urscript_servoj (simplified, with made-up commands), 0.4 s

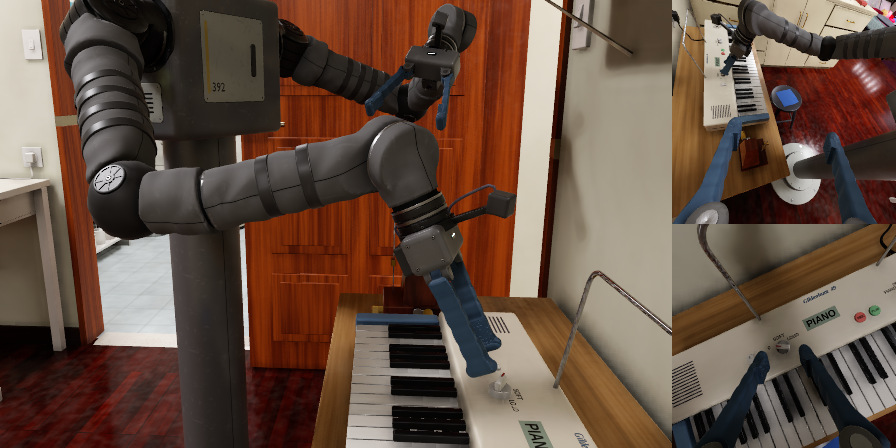R joints 41 30 -34 84 66 -95 -136, 683 -267 121, 43 7 -90, 18 -98 0, 47. L joints 54 50 -40 120 -100 92 -49, 425 87 378, -7 -76 -65, -99 -5 16, 124. Camera 840 -876 418, -49 84 -23, 86 50 0
right: servoj([0.7081, 0.5282, -0.6006, 1.4574, 1.1510, -1.6519, -2.3681])
right: rq_move(159)
left: servoj([0.9441, 0.8697, -0.7026, 2.0926, -1.7399, 1.6116, -0.8561])
left: rq_move(0)

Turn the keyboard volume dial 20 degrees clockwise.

right: servoj([0.7379, 0.4774, -0.6200, 1.3316, 1.0985, -1.5651, -2.4416])
